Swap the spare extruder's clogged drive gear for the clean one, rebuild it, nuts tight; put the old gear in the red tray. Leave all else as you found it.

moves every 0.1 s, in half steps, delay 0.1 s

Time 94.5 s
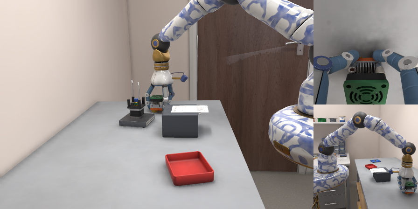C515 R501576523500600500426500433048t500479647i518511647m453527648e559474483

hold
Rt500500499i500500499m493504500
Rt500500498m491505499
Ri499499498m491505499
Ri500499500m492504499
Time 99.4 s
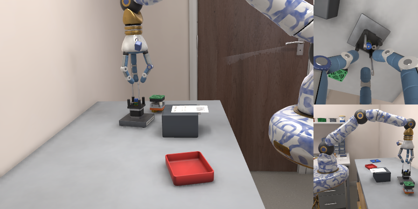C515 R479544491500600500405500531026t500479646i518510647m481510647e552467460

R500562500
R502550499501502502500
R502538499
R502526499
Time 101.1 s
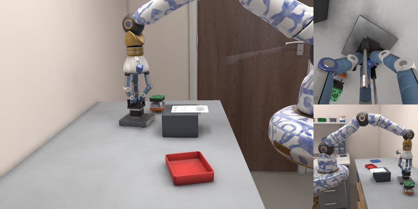C515 R479558491500600500405500532013t500489647i515508647m486508647e549470461

Rt500505500
Rt500505500
Rt500501499i497499499m503499499
hold
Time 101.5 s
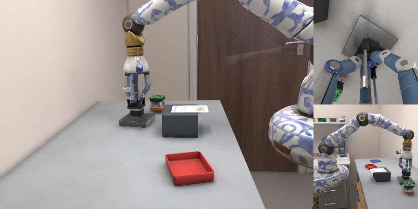C515 R479558491500600500405500532010t500494647i515508647m486508647e549470461

R500498500t500499499
R500488500
R500476500
R500458500
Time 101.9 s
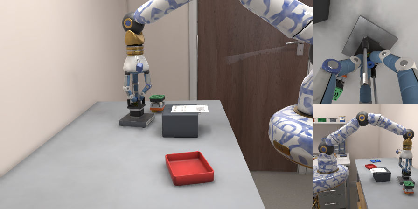C515 R479556491500600500405500532010t500493646i514508647m486508647e550469461

R500442500m503499499
R500434500
R500434500
R497438497
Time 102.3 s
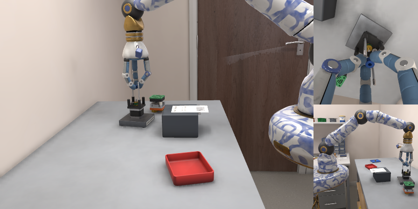C515 R479543491500600500405499532010t500493646i514508647m486508647e552466460

R495448489
R486464467
R479480442
R470492417
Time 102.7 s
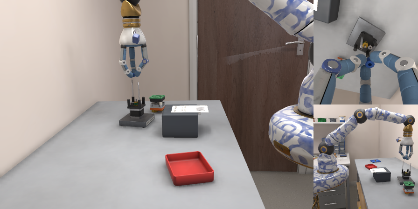C515 R477535484500600500405500532010t500493646i514508647m486508647e552465457

R463498402
R466508404
R472522417
R477550436
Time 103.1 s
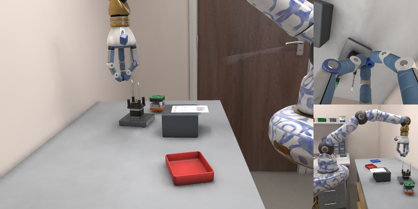C515 R470536465500600500405500532010t500493646i514508647m486508647e549467448

R482578453
R489602470
R496614485
R500612494
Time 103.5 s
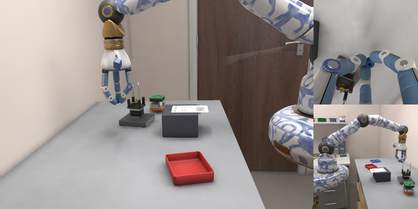C515 R467554457500600500405500532010t500493646i514508647m486508647e545471445

R501602498
R500580500500500500500
R501560502
R501538502
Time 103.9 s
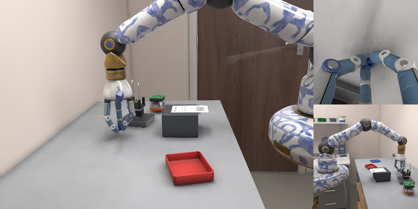C515 R467575457500600500405500532010t500493646i514508647m486508647e540480446

R502522499
R500508500
R500502500
hold
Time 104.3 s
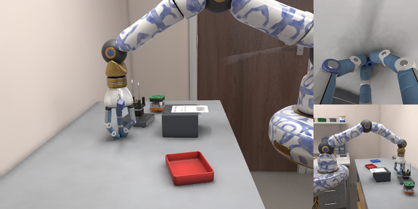C515 R467578457500600500405500532010t500493646i514508647m486507647e539481446

hold
Rt500499500i498500499m502500499
R500500500500498500500t500494501i500501500m499501500
Rt500489501i503502500m497503500
R500498500500500500500t500488500i504503500m496503500
R500490500t500492500m496503500
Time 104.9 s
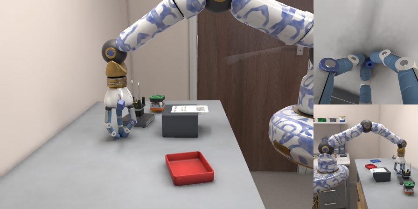C515 R467578457500600500405500531016t500487647i515508647m485508647e539481446

R500476500
R500456500
R500436500
R500416500
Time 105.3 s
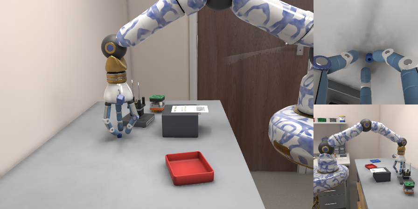C515 R467571457500600500405500531027t500479647i518511647m481511647e541477445

R501400502
R502390508
R504390515
R508406527
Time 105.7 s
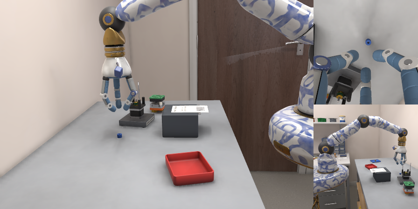C515 R467549458500600500405500531027t500479647i518511647m481511647e546470446

R514430540
R520458555
R525482570
R531494585
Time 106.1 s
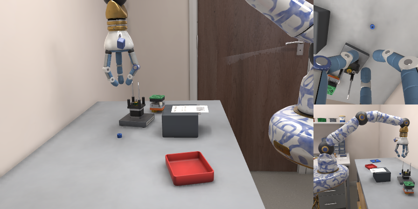C515 R471536468500600500405500531027t500479647i518511647m481511647e550467451

R533500592
R531500585
R526500569500500500500
R518502547
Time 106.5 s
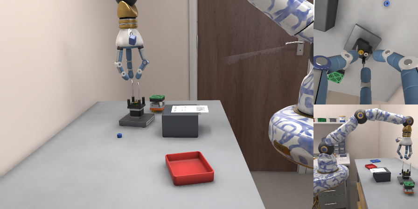C515 R477536486500600500405500531027t500479647i518511647m481511647e553465458

R510504526
R503504512
hold
hold
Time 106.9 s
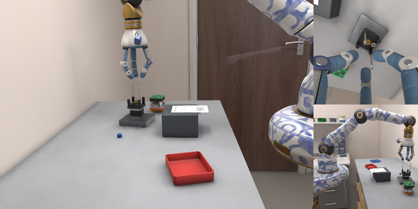C515 R479537491500600500405500531027t500479647i518511647m481511647e553466460

hold
R500510500
R500522500
R500542500
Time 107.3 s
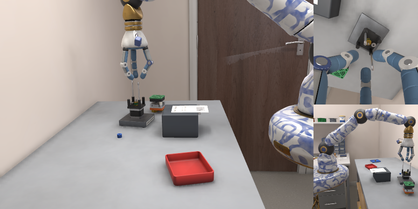C515 R479539491500600500405500531027t500479647i518511647m481511647e552466460

R500560500
R502570499
R501568498
R499556498
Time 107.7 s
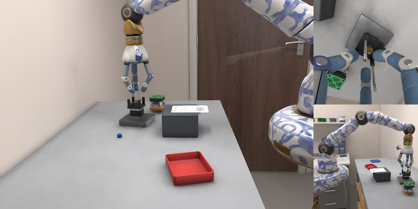C515 R479553491500600500405500531027t500479647i518511647m481511647e550469460

R500546500
R501534502
R500522500
R502512499
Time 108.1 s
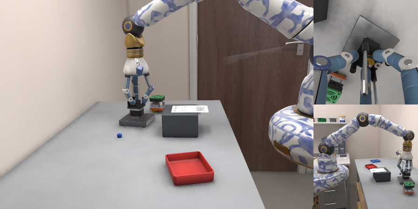C515 R479561491500600500405500531027t500479647i518511647m481511647e549471461

hold
hold
Rm500499500
Rt500503500i498499500m502498500
Rt500505500i496497500m504498500
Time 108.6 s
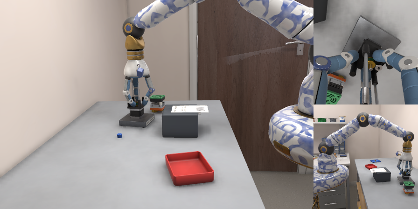C515 R479561491500600500405500531026t500479647i518510647m482510646e549471461

Rt500505500m504498500
Rt500505500i495497500m504498500
Rt500505500i495498500m504497500
Rt500505500i499500500m501500500
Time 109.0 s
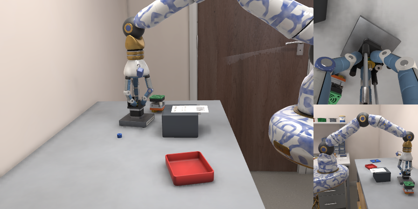C515 R479561491500600500405500531016t500486647i514508647m485508647e549471461

R500500500t500505500m500500499
Rt500505500
Rt500505500
Rt500505500
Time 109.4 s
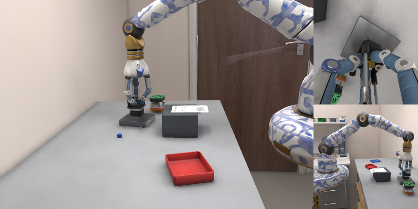C515 R479561491500600500405500531012t500492647i515508647m484509647e549471461

Rt500500499i496498498m503499499
hold
R500498500
R500488500i497499499
